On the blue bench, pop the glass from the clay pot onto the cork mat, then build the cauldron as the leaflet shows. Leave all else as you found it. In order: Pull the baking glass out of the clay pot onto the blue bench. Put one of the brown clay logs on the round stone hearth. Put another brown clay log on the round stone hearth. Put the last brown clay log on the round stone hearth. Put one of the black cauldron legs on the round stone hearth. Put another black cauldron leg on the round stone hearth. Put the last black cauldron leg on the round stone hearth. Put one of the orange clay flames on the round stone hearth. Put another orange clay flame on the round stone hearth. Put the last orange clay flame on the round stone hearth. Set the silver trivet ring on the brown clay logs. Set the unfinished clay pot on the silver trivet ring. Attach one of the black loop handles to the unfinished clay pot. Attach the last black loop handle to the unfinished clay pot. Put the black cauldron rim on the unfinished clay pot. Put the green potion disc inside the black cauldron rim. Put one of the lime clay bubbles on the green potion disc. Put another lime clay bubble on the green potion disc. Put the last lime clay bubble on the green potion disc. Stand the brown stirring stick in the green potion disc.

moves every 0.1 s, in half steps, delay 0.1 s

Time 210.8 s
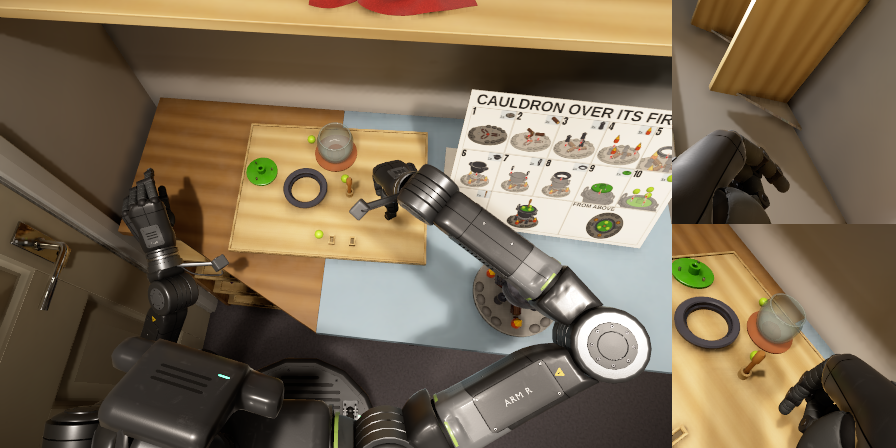C568 R506703340497600493468505595025t515519625i515575626m506543574r490540566l478539560e575657269 L399694346475524594509597477022t515479624i515428625m507457574r490460566l478461560e377756246

R397516550504484502500e440480576
R399520549504484502500e431486577
R400524551505486501500
R403528549506486503500
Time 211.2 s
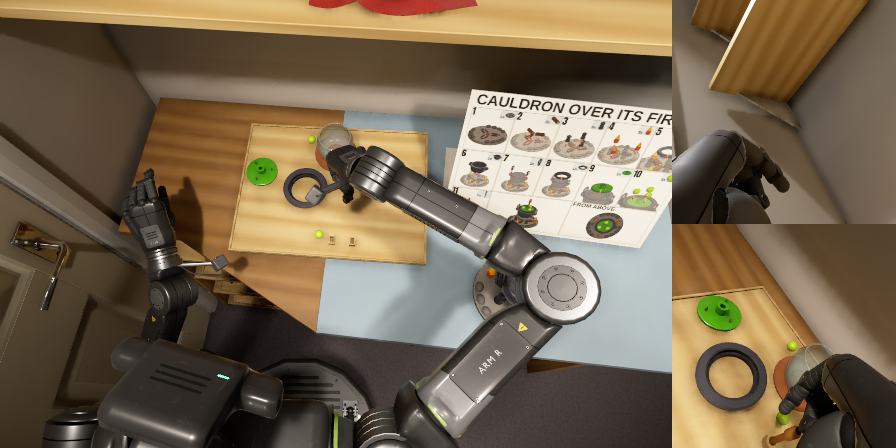C568 R487707350496600494458504591025t515519625i515575626m506543574r490540566l478539560e565655282 L399694346475524594509597477022t515479624i515428625m507457574r490460566l478461560e377756245

R417530541504488502500
R436534533504492502500
R459532521504496502500
R481528511503498501500
